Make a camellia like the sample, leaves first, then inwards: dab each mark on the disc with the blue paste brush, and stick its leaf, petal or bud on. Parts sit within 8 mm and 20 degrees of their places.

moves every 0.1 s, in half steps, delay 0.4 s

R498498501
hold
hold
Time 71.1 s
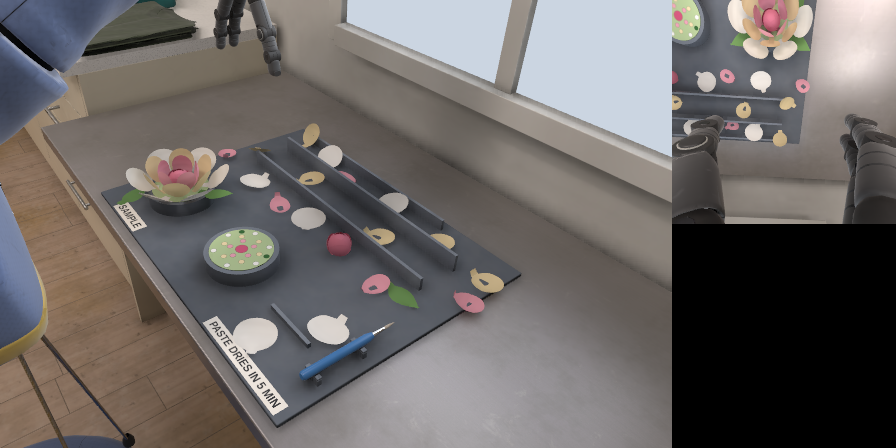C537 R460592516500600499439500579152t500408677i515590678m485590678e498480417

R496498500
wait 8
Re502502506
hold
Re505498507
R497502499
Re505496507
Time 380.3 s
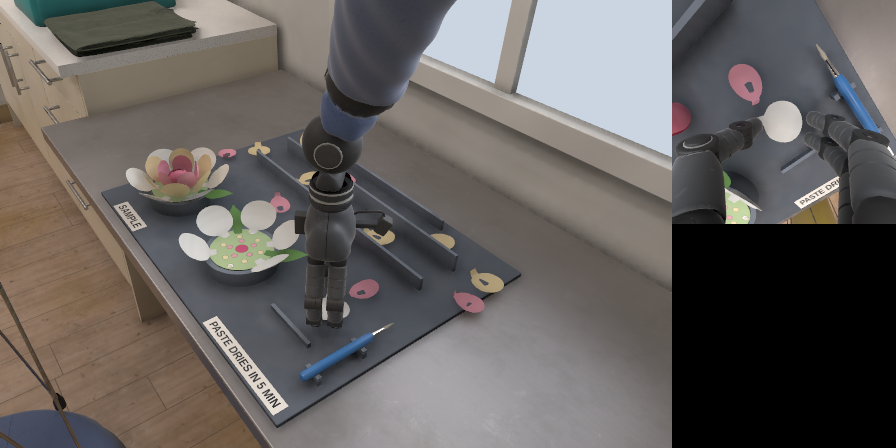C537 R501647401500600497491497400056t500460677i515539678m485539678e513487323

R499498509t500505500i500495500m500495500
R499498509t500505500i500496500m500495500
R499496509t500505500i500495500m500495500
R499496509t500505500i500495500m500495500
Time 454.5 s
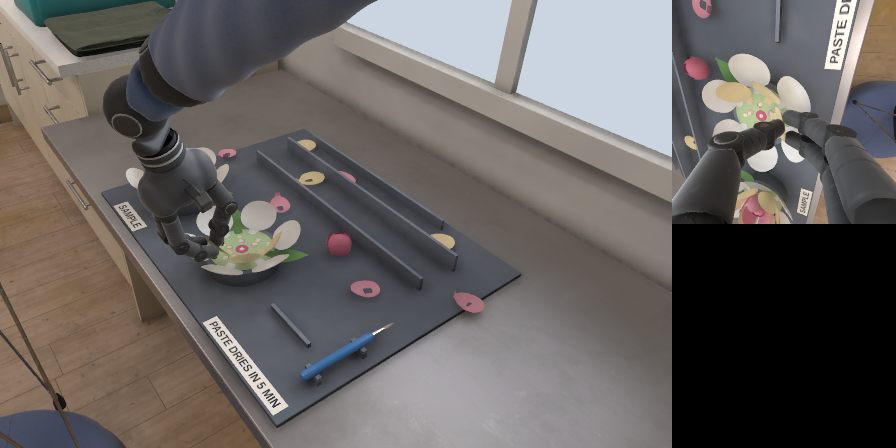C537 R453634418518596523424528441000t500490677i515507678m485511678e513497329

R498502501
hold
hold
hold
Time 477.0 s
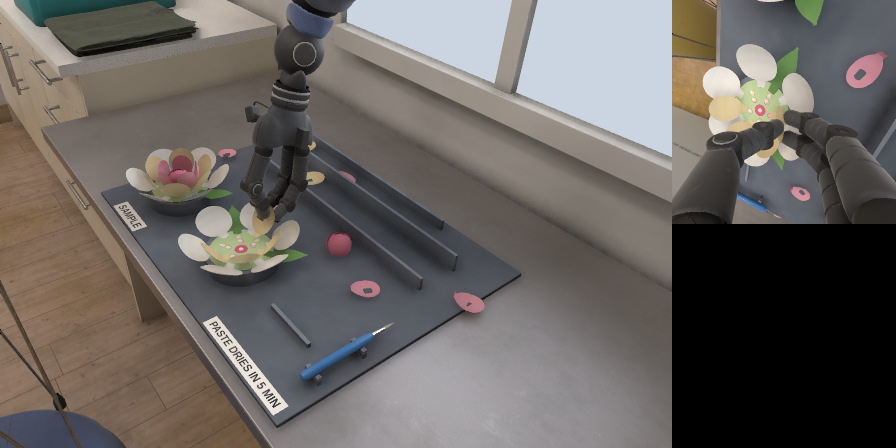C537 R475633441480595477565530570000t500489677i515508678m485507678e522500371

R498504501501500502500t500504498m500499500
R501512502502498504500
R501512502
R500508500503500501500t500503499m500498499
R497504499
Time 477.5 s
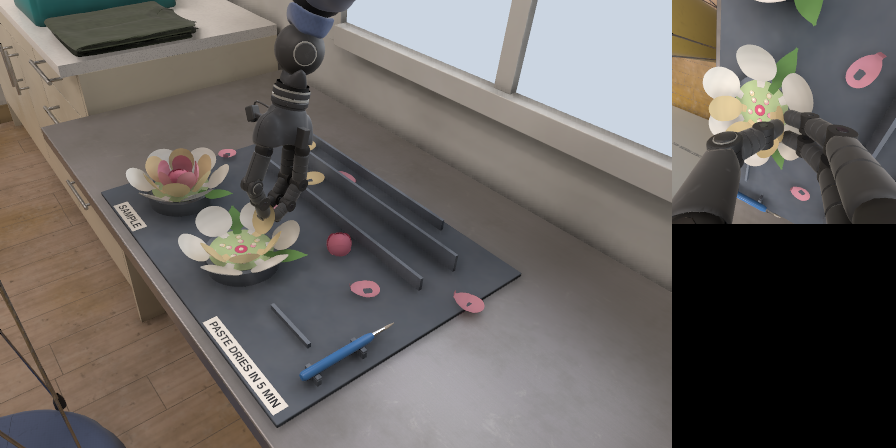C537 R475633441480595477565530570000t500489677i515508678m485507678e522500371

R497502499
hold
Ri500498499
hold
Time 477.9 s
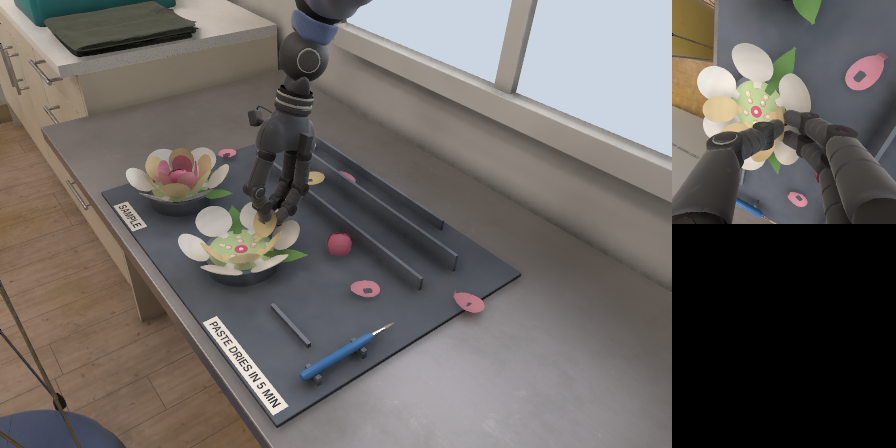C537 R475636442478595478563531571000t500489677i515508678m485508679e522502371

Rt500503499
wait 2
R497498499
R497500497
hold
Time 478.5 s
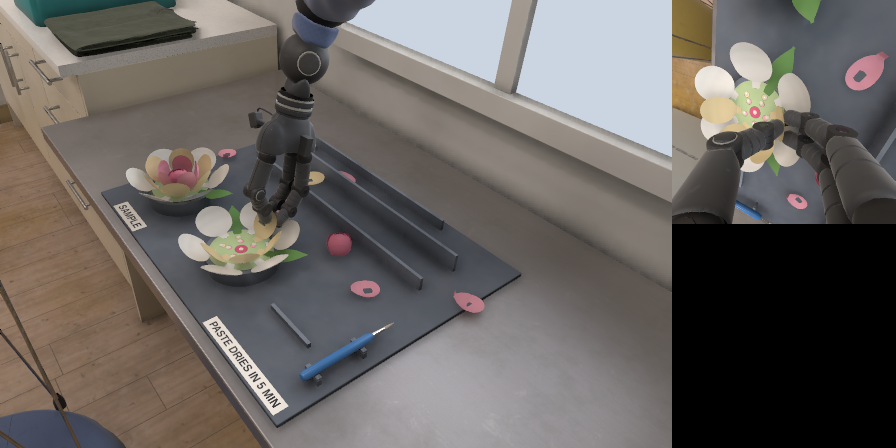C537 R475636442478595479564530571000t500489677i515508678m485508678e522502371

hold
hold
hold
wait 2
Rt500502499
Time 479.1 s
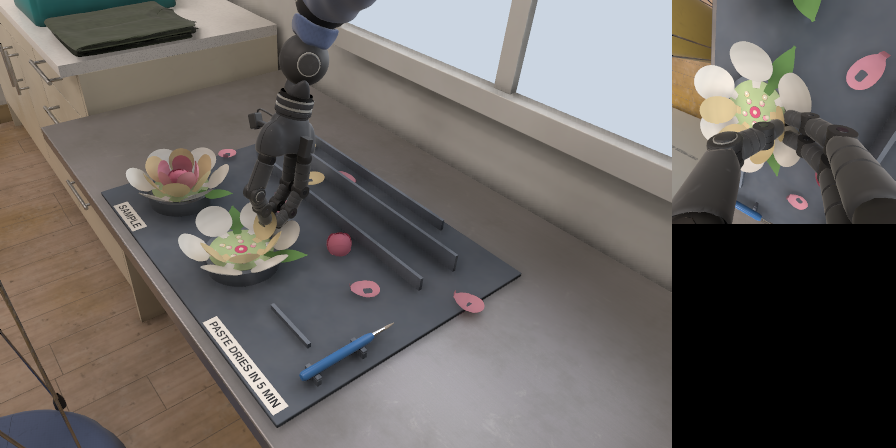C537 R475637442478595479564530571000t500489677i515508678m485508678e522502371

Rt500501500i500499500m500499500
Rt500499500i500501500m500501500
Rt500498500i500502500m500502500
Rt500496500i500504500m500504500
Rt500496500i500504500m500504500
Rt500498500m500505500
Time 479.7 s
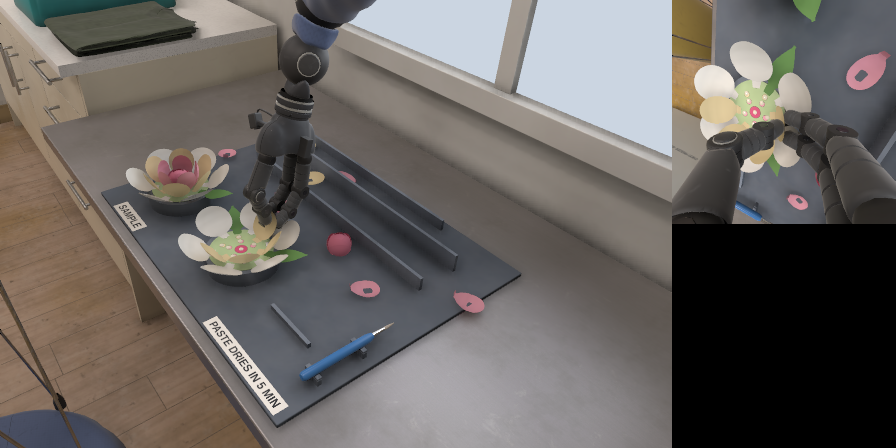C537 R475637442478595479564530571000t500489677i515509678m485508679e522502371

Rm500503500
hold
hold
hold
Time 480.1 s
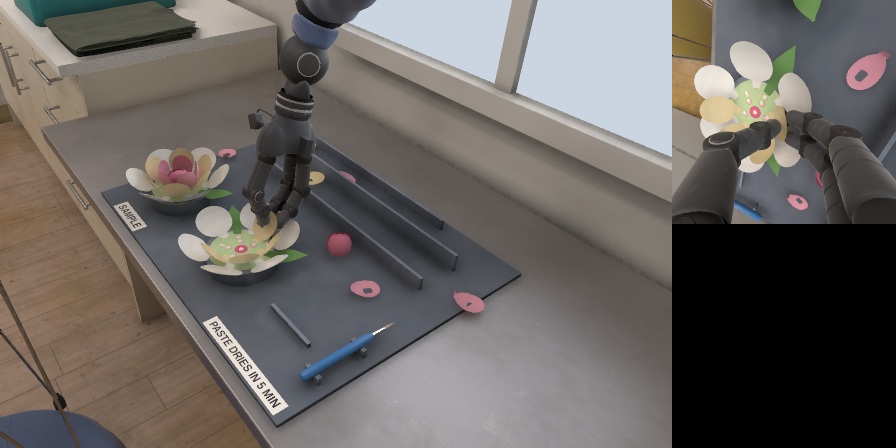C537 R475637442478595479564530571005t500485677i515512678m485512679e522502371

R499492503t500498500i500503500m500503500
R500486504
R502478506
R505472507
R508464510
R511460515500498500500t500498500i500501500
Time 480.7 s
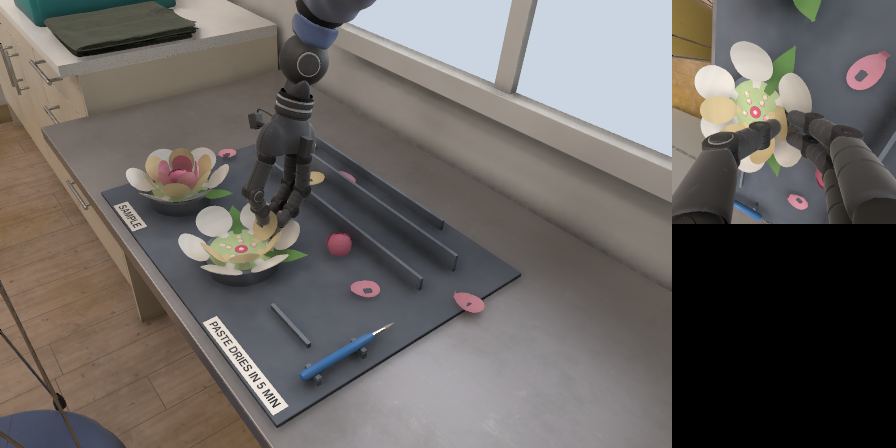C537 R475636442478595479564530571007t500484677i515514678m485514679e522502371

R507462538504486500500e505484524
R504468563509472501500t500497500i500503500m500502500e506488545
R505480591515458500500e503498566
R506492604517450500500t500498500i500503500m500503500
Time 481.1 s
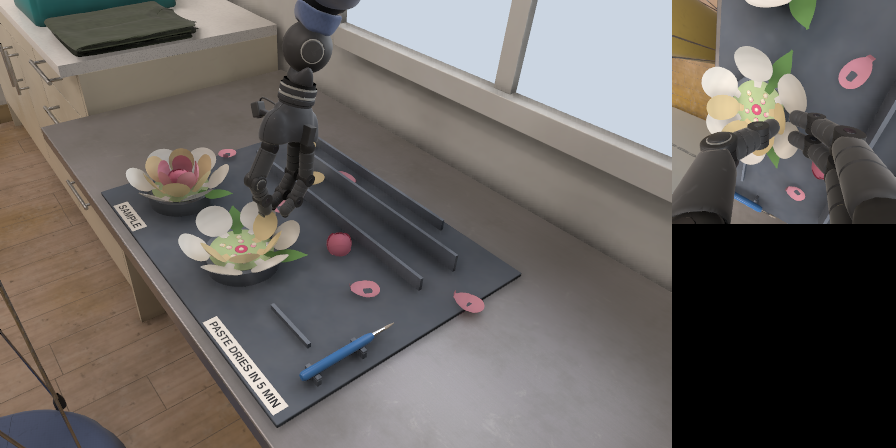C537 R477631443478595479564530571011t500483677i515516678m485517679e522500370

R503498609517448500500t500498500
R503502609516448498500t500497500i500503500m500503500
R505506608516446498500e491506584
R505508608516446496500t500498500i500503500m500503500e489504580
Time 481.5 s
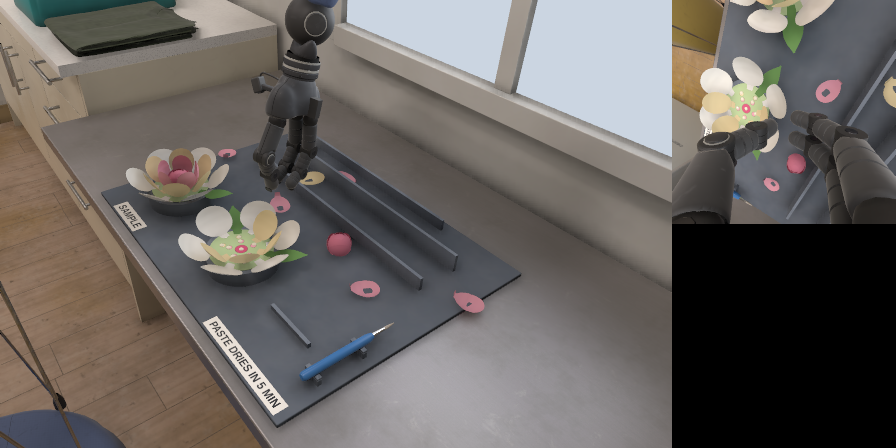C537 R479625456481596482549525583015t500480677i515518678m485518679e523497379

R505510608516448496500t500498500i500503500m500503500e487504579
R503512607515448494500t500497500e484506578
R505512608514448492500i500503500m500503500e481508579
R505516608514446492500t500497499m500503499e477510581
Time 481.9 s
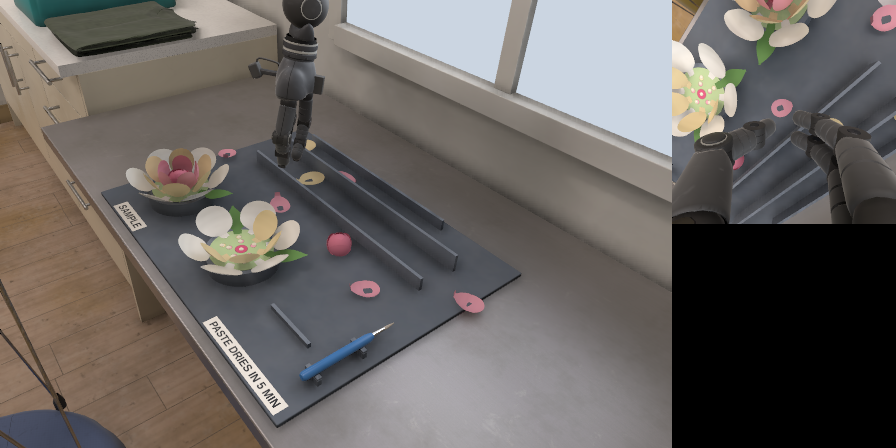C537 R480626477486598486518516597020t500478677i515521678m485520679e522499397

R504522604512448493500i500502499e475504582
R505524602511450491500t500497500i500503500m500503500
R505526591510454492500
R502528575508462493500i500502500m500502500
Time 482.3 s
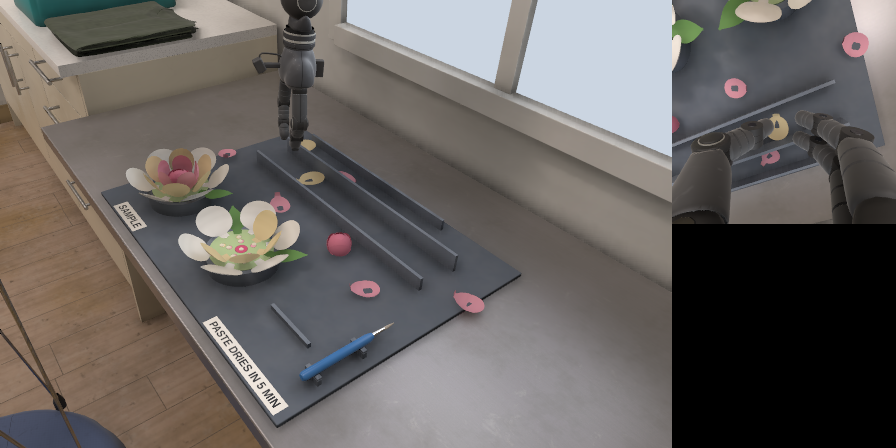C537 R482630503494600493475505597027t500474677i515524678m485524679e518500415

R502528553506474493500
R499526530505484496500
R499518513503492497500
R499506503
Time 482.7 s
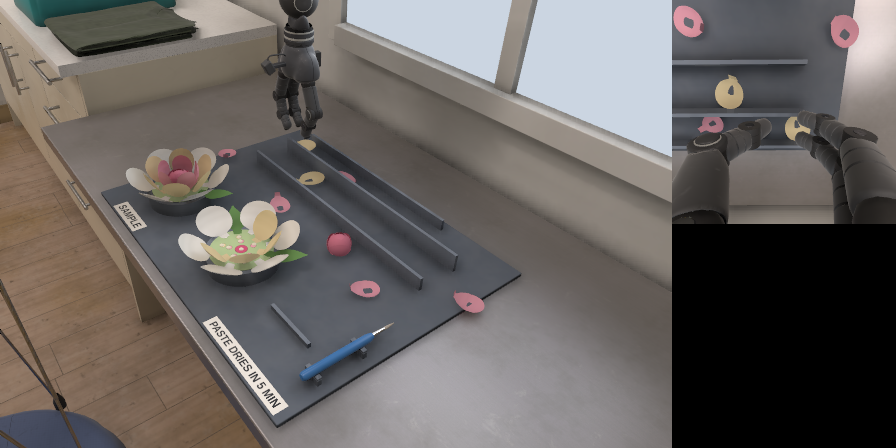C537 R484635525499600499441500581033t500471677i515527678m485527678e512501433

R497498499502500499500
hold
R497498499
hold
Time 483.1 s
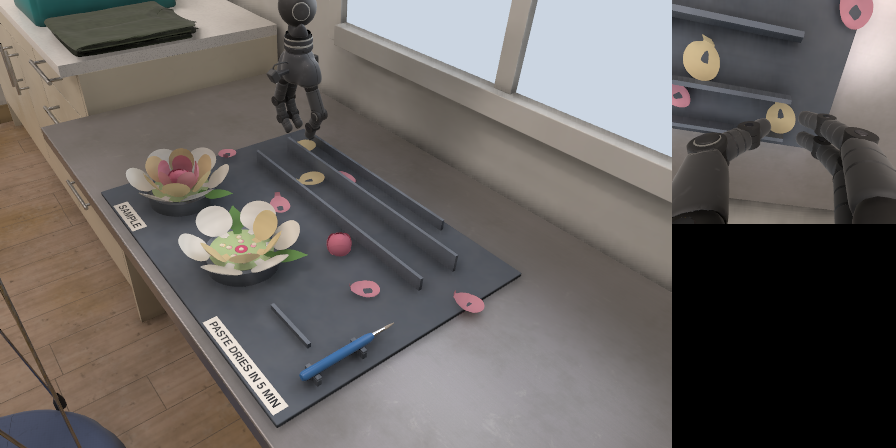C537 R484641533502600502430500572034t500471677i515528678m485528678e508504439

hold
hold
R502506499
R506518500
R504524500499502498500
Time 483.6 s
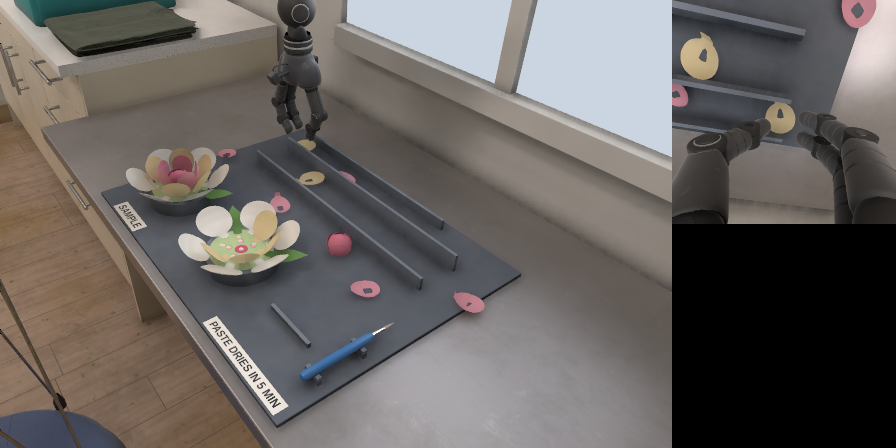C537 R484641533502600502430500571034t500471677i515528678m485528678e508504439

R500522500
hold
R497502499
hold
R497496499
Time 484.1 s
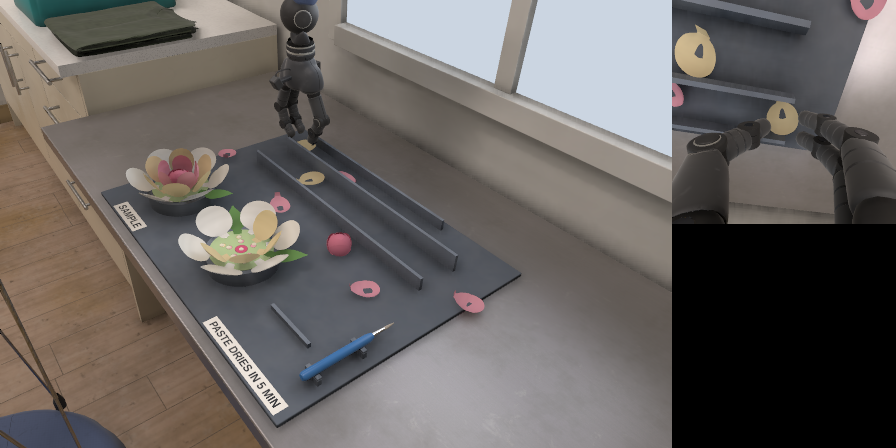C537 R485645533503600502431500572034t500471677i515528678m485528678e507506440

hold
hold
R497502499
R496506500
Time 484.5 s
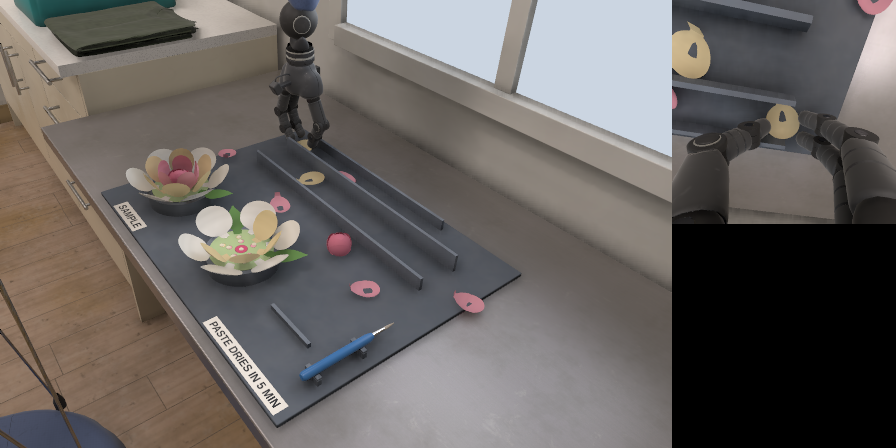C537 R485647533503600502431501572034t500471677i515528678m485528678e507507440

R496506500
R497504499503500501500
hold
R497498499500500500500
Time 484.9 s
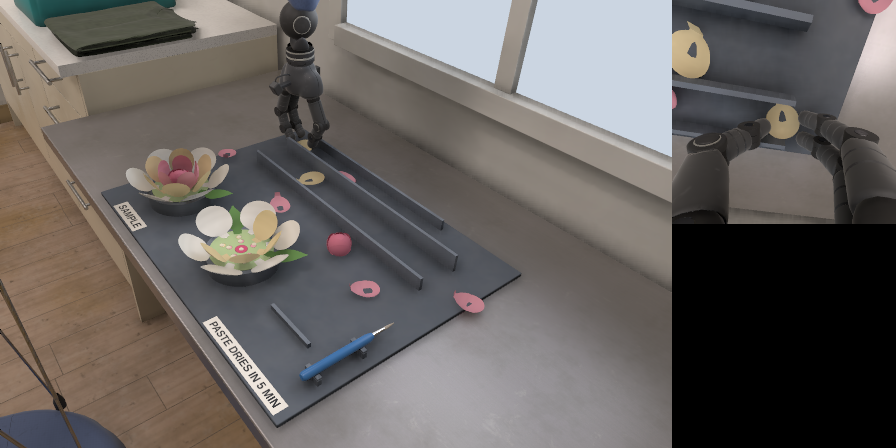C537 R485648533503600502431501572034t500471677i515528678m485528678e506508440

hold
Rt500505500i500496500m500496500
R497498499t500506500i500495500m500495500
Rt500506500i500495500
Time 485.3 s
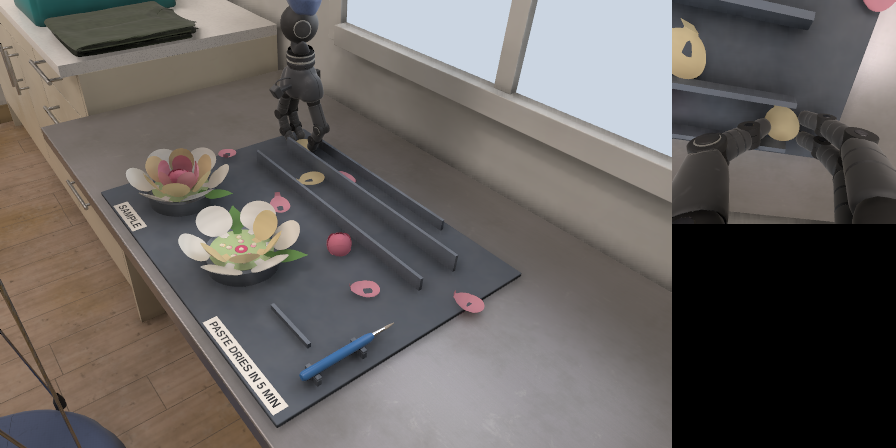C537 R485649533502600503431499572034t500471677i515528678m485528678e507509439

Rt500501500i500499500m500499500
Rt500504498i500498499m500498499
Rt500505498i500497499m500497499
hold
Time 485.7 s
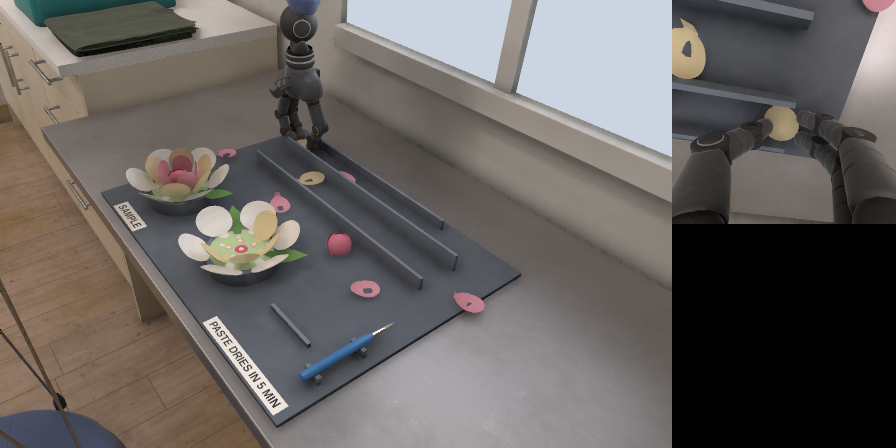C537 R485649533502600502431500572028t500475677i515525678m485525678e506509440

hold
R497496499
R497496499
R498494501
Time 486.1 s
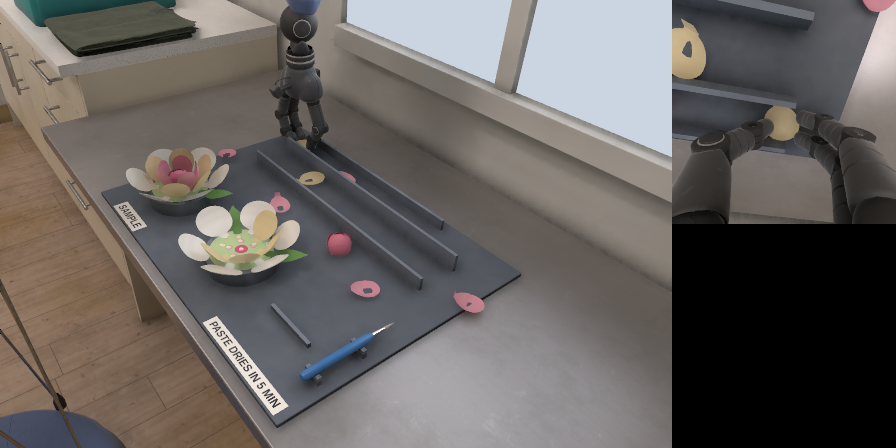C537 R485649533503600502431500572027t500475677i515525678m485525678e506509440

hold
R497494499
R497494499
R497492499
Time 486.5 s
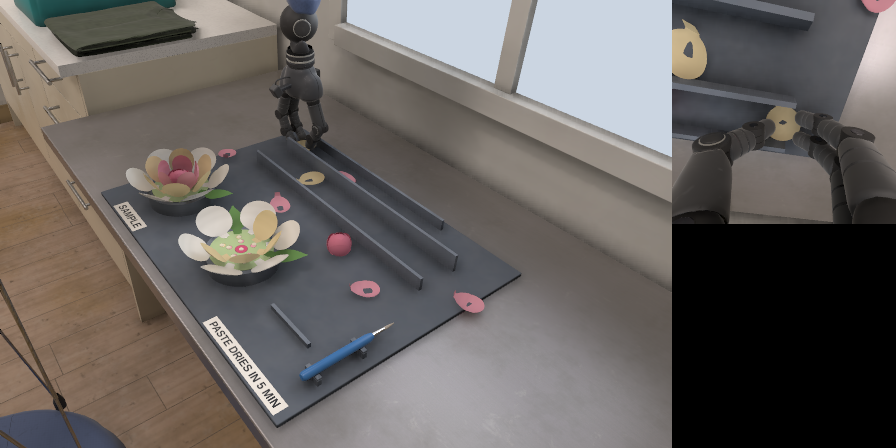C537 R485649533503600502431500572023t500477676i515523678m485523678e506508440

R497490499
R497486499e500492504
R498478501e502486504
R498468501
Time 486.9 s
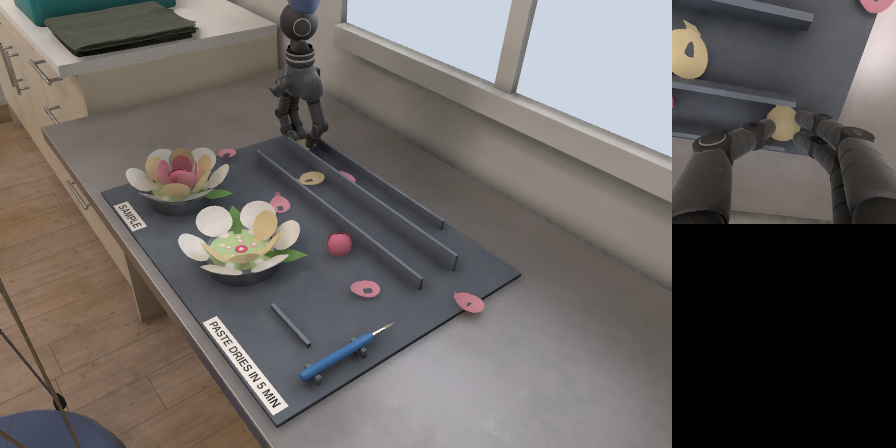C537 R485648533502600502431500572023t500478676i515523678m485523678e506508440

R497460499
R497454497
R497452499
R497456499
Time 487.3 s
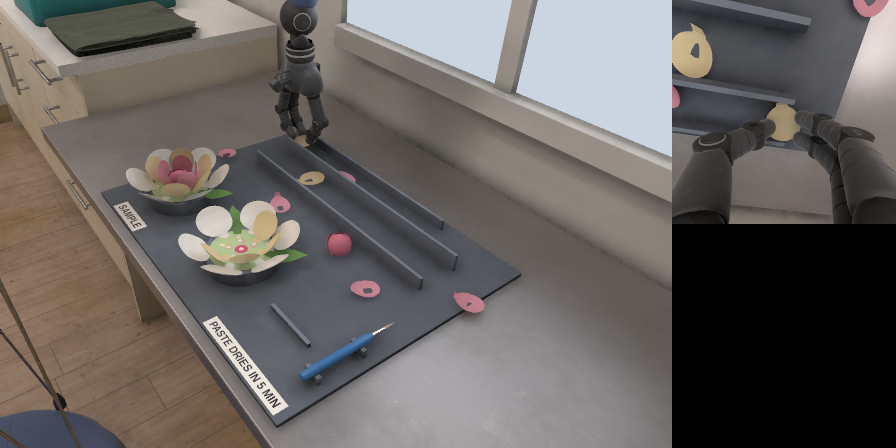C537 R485645534503600503431500572023t500478676i515523678m485523678e507506440

R497472499
hold
hold
hold
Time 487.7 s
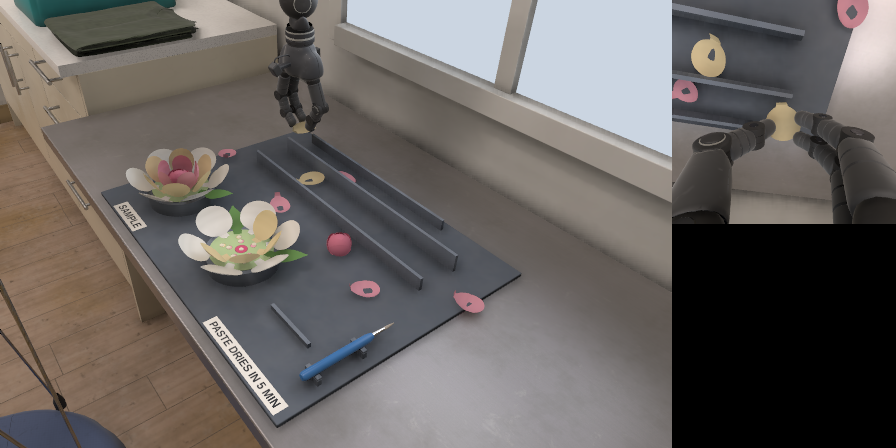C537 R485636533503600503431500572023t500478676i515523678m485523678e509502438

R498486486500498500500
R501476470500494500500
R504474451500490500500
R506480435500488500500e525480449
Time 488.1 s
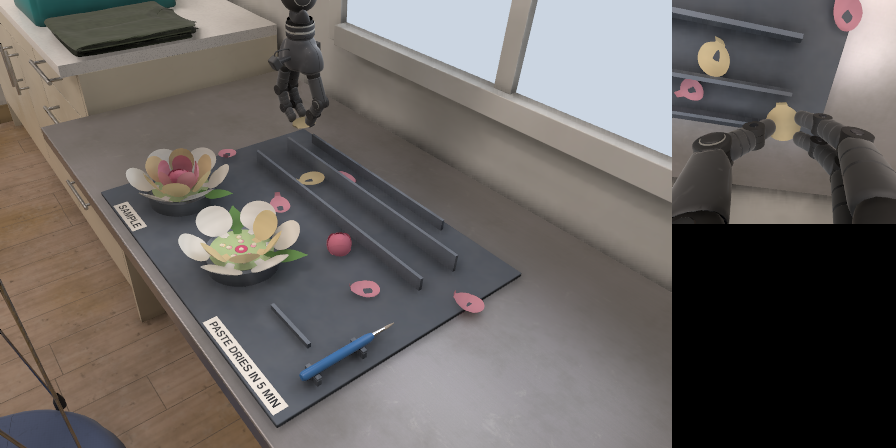C537 R485634533503600502431500572023t500478676i515523678m485523678e510500438

R507484428498486501500
R507488426498484501500
R505492429498486501500
R505494427497486499500
